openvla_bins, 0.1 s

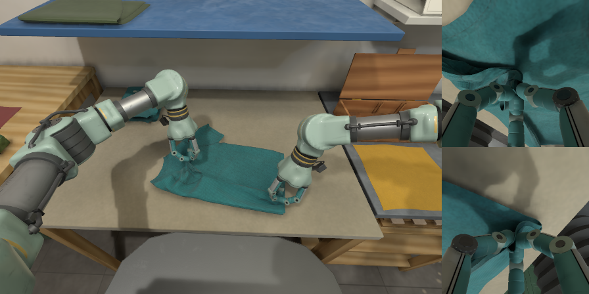R 171 150 609, -22 78 58, -17 56 -81, 0, tips 0 -10 144, 4 4 141, -6 5 142. L -104 35 687, 12 83 54, 17 -55 81, 0, tips 0 10 144, 5 -5 142, -5 -1 141. Base. Head 3 49. Camera 593, 0 -66 -75

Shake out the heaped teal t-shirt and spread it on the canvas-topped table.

128 128 129 127 128 128 22 128 128 128 128 128 128 128 128 128 128 129 131 128 128 128 25 128 128 128 128 128 128 128 128 128 128 128 128 128 128
